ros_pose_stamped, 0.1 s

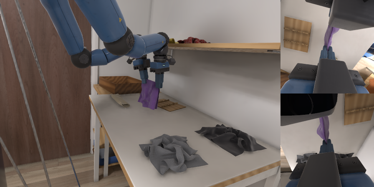R 584 107 171, 9 1 -100, 95 29 9, 3. L 554 208 173, 16 -26 -95, -95 -31 -8, 6. Base. Camera 132 -596 336, 43 87 -25, 90 -42 8
right_pose: {position: {x: 0.5839, y: 0.1073, z: 0.1706}, orientation: {x: 0.594, y: 0.803, z: 0.031, w: 0.034}}
right_gripper: {position: 0.0033}
left_pose: {position: {x: 0.5536, y: 0.2085, z: 0.1727}, orientation: {x: 0.797, y: -0.584, z: 0.144, w: 0.056}}
left_gripper: {position: 0.0061}
base: {forward: 0.0000, left: 0.0000, turn_left: 0.000}

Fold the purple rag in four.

right_pose: {position: {x: 0.5847, y: 0.1125, z: 0.1712}, orientation: {x: 0.628, y: 0.776, z: 0.035, w: 0.042}}
right_gripper: {position: 0.0021}
left_pose: {position: {x: 0.5618, y: 0.2160, z: 0.1733}, orientation: {x: 0.770, y: -0.619, z: 0.145, w: 0.060}}
left_gripper: {position: 0.0072}
base: {forward: 0.0000, left: -0.0001, turn_left: 0.000}
